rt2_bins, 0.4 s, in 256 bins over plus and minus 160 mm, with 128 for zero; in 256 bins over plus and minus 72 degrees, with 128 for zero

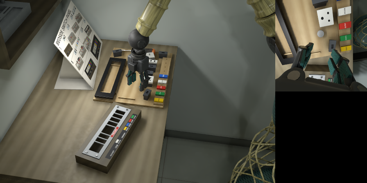R 609 -473 877, 1 1 -100, -51 86 0, 58. Base. Camera 1052 649 1868, -28 -70 -65, -93 36 0

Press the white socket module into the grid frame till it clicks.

0 76 86 128 127 128 167 123 128 128 128
